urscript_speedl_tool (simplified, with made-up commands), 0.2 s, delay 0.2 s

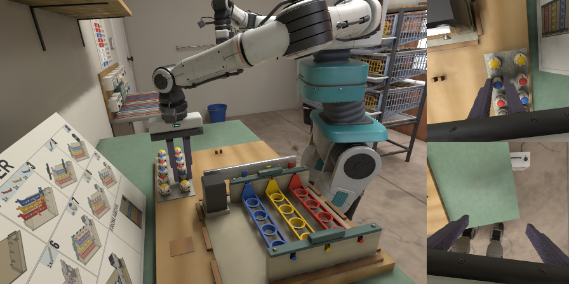R 39 150 1087, 0 100 0, 13 0 99, 128. L -109 345 594, 0 100 0, -98 0 -22, 25. Base. Camera 396, -3 39 92, 100 7 0

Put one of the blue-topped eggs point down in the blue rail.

right: speedl(in_tool([0.000, 0.000, 0.000, 0.00, 0.00, 0.00]), a=5)
right: rq_move(0)
left: speedl(in_tool([0.024, -0.012, -0.164, 0.00, 0.00, 0.00]), a=5)
left: rq_move(211)
set_base([0.000, 0.000, 0.00])
